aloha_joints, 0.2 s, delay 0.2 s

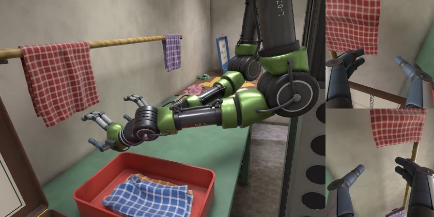R joints -54 2 75 -71 -54 89, 536 81 259, 95 -3 30, -30 1 95, 69, tips 0 -44 146, 12 43 147, -12 42 146. L joints 17 -20 104 29 -34 -36, 542 287 257, 100 -3 9, 9 0 -100, 69, tips 0 44 145, 12 -43 146, -12 -42 147. Torso joints 782. Base. Camera 39 716 521, 44 -84 -33, -90 -43 -10
[0.303, -0.351, 1.821, 0.503, -0.588, -0.622, 0.55, 0.000, 0.044, 0.145, 0.012, -0.043, 0.146, -0.012, -0.042, 0.147, -0.947, 0.038, 1.315, -1.238, -0.938, 1.557, 0.55, 0.000, -0.044, 0.146, 0.012, 0.043, 0.147, -0.012, 0.042, 0.146, 0.782, 0.000, 0.000, 0.000]

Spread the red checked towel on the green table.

[0.406, -0.219, 1.582, 1.080, -0.452, -1.206, 0.55, 0.000, 0.044, 0.145, 0.012, -0.043, 0.146, -0.012, -0.043, 0.147, -0.939, 0.212, 1.037, -1.430, -0.912, 1.748, 0.55, 0.000, -0.044, 0.146, 0.012, 0.043, 0.147, -0.012, 0.042, 0.146, 0.782, 0.000, 0.000, 0.000]
